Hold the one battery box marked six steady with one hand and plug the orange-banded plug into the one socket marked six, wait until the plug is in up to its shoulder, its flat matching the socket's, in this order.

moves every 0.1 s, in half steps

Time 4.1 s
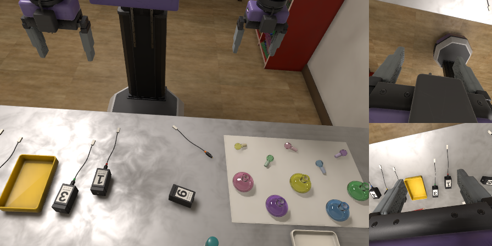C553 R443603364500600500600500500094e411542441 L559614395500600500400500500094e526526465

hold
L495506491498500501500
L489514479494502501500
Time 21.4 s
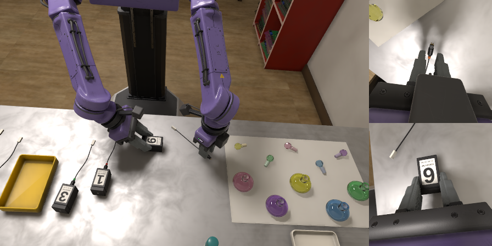C553 R488670350561579499499500400035e423596422 L532671345500600500433500426020e518581420

L500522500
L501522502
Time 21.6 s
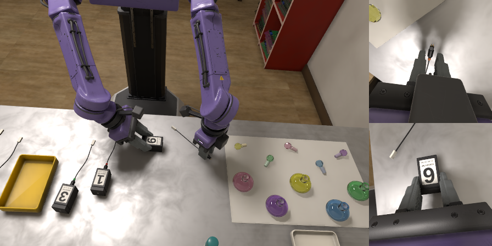C553 R488670350561579499499500400035e423596422 L532673345500600500433500425020e519582420

L500518500
L500512500
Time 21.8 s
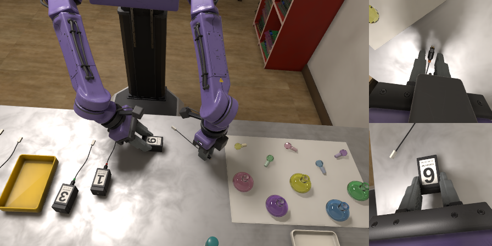C553 R488670350561579499499500400035e423596422 L532675345500600500433500426020e519583420

L500506500498500501480
hold
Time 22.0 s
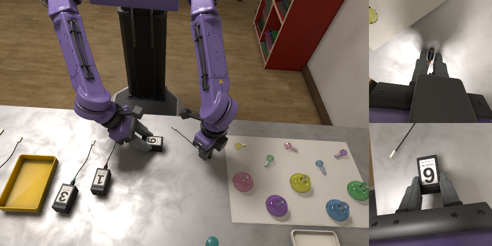C553 R488670350561579499499500400035e423596422 L532675345500600500433500425009e519583420

hold
L498500501
hold
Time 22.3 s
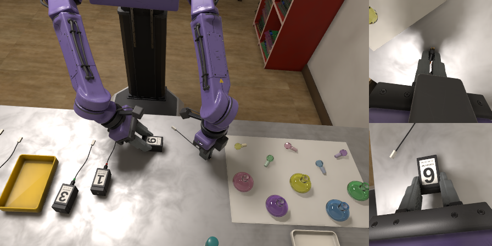C553 R488670350561579499499500400035e423596422 L532675345500600499433500425009e519583420

hold
L500498500
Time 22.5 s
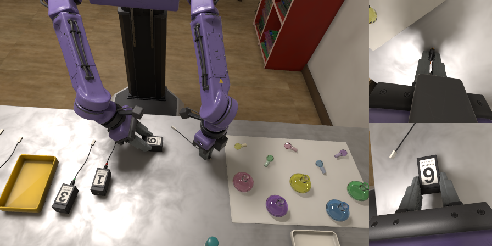C553 R488670350561579499499500400035e423596422 L532675345500600499433500425009e519583420

L500494500
L500488500502504499500
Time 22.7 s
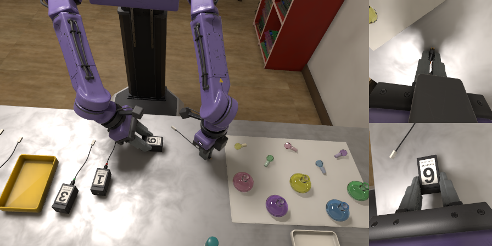C553 R488670350561579499499500400035e423596422 L532675345500600499433500426009e519583420

L496482502502514499500
L492478502499530498500
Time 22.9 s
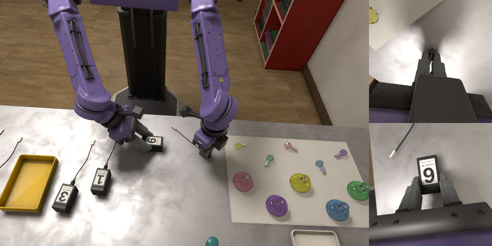C553 R488670350561579499499500400035e423596422 L532673345500600500430500428009e519582420

L484482504498552496500
L479488507498574496500
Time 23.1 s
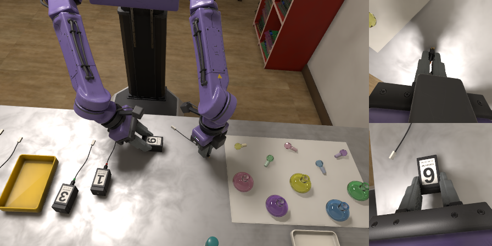C553 R488670350561579499499500400035e423596422 L531672345501600499424500435009e518580420

L474494507499590494500
L471498506499598494500
